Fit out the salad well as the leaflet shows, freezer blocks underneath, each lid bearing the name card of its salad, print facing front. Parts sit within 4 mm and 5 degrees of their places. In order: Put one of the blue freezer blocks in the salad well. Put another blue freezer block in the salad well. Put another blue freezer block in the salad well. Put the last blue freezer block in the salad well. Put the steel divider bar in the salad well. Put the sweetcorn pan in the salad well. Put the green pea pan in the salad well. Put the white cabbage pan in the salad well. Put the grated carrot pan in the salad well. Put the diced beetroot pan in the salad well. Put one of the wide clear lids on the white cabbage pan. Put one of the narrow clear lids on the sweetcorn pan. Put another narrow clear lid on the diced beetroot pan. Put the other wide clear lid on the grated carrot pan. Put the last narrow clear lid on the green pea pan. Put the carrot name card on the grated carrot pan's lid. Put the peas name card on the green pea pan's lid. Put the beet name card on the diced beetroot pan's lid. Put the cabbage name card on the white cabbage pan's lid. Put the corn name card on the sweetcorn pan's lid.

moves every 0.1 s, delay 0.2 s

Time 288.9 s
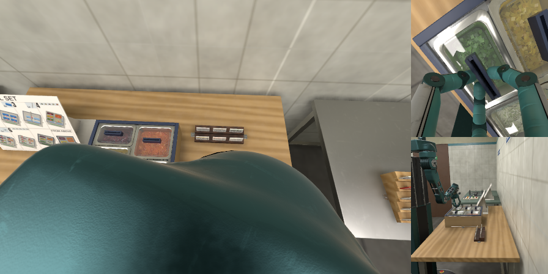C566 R395672280489599509589506545015t500487649i518511652m489506649e475638260

R497504498496500501500
R498504498497500501500
R499506499498500501500
R500507499
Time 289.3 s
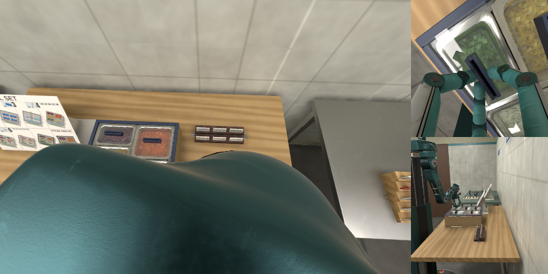C566 R394674280488599505589509545015t500487649i518511652m489506649e474638261

R500507500
R500505500
R501505500501500499500
R502505501
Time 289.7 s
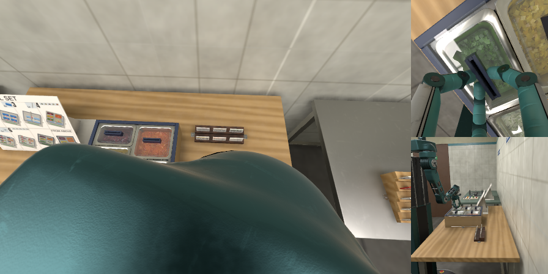C566 R393676279487599503589510545014t500487649i518511652m489506649e475639261

R504505503502500498500
R506506505502500498500
R505506503503500497500
R503505501504500497500
